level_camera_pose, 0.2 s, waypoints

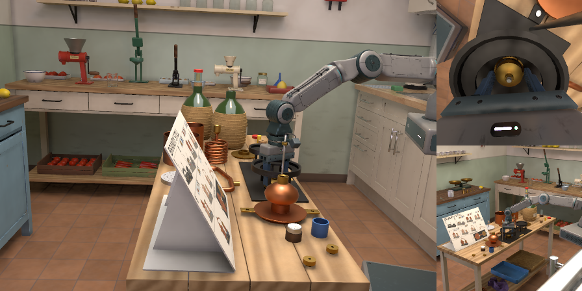R 206 436 1274, 1 100 -1, -84 0 -54, 62. Base. Camera 1231, 1 25 97, 100 -5 0
R551609568501600499416500446062 B500500500

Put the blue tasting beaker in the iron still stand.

R552599569501600499416500446062
